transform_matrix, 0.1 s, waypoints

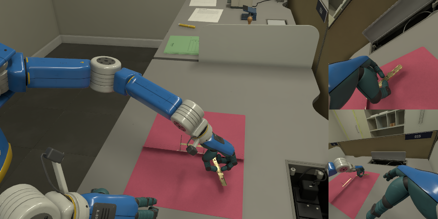R 513 -139 986, -4 75 -66, 98 -10 -17, 96, tips 15 -12 123, 21 106 124, 4 106 125. L 741 142 779, -4 -5 -100, -99 -15 5, 3, tips 18 -33 107, 18 -58 108, 7 -44 67. Camera 629 -550 1480, -6 82 -56, 100 4 -4
right matrix: 0.196 0.980 -0.035 0.513 0.656 -0.104 0.747 -0.139 0.729 -0.170 -0.664 0.986; gripper: 0.096; thumb: 0.015 -0.012 0.123; index: 0.021 0.106 0.124; middle: 0.004 0.106 0.125
left matrix: 0.156 -0.987 -0.045 0.741 -0.987 -0.154 -0.048 0.142 0.041 0.051 -0.998 0.779; gripper: 0.003; thumb: 0.018 -0.033 0.107; index: 0.018 -0.058 0.108; middle: 0.007 -0.044 0.067

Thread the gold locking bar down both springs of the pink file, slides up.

right matrix: 0.195 0.980 -0.035 0.513 0.657 -0.104 0.747 -0.138 0.728 -0.168 -0.664 0.986
left matrix: 0.311 -0.946 -0.094 0.734 -0.948 -0.302 -0.102 0.158 0.069 0.121 -0.990 0.791; gripper: 0.001; thumb: 0.018 -0.036 0.105; index: 0.019 -0.055 0.107
